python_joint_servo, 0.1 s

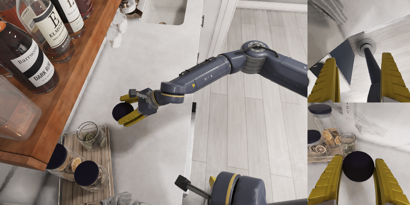R joints 84 17 -87 80 -146 51 -147, 820 66 185, 70 46 -55, 55 -83 0, 83. L joints -24 147 36 132 149 -68 87, 391 216 296, 0 0 -100, 15 -99 0, 110. Camera 482 297 894, 31 -40 -86, -84 -54 -5
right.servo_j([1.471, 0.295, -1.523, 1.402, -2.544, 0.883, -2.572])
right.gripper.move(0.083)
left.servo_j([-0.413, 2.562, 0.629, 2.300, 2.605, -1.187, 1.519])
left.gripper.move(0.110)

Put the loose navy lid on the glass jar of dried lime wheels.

right.servo_j([1.513, 0.158, -1.564, 1.223, -2.535, 0.874, -2.521])
right.gripper.move(0.077)
left.servo_j([-0.412, 2.560, 0.629, 2.301, 2.605, -1.186, 1.518])
